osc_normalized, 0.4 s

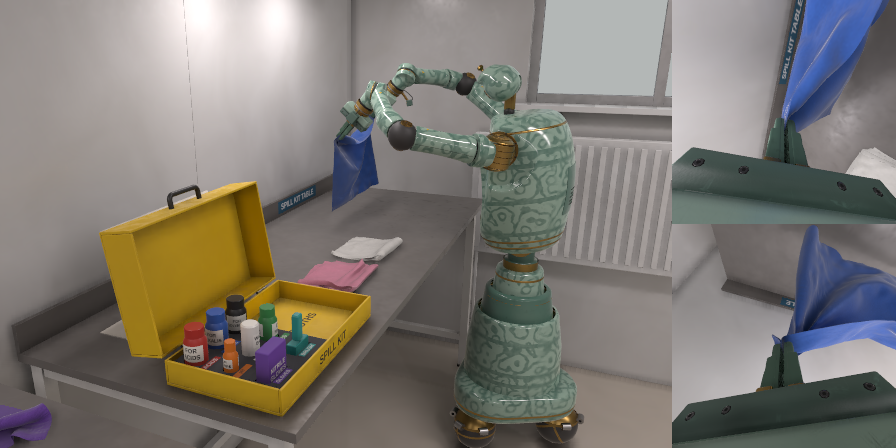R 646 -109 393, 66 0 -75, -37 87 -33, 3. L 649 201 345, 66 1 -75, -75 -1 -66, 3. Base. Camera -260 2138 667, 41 -86 -30, -90 -43 -1

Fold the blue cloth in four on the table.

[0.383, -0.006, -0.017, 0.002, -0.192, -0.003, 0.97, 0.381, -0.002, -0.021, -0.005, -0.194, 0.002, 1.00, 0.000, 0.000, 0.000]
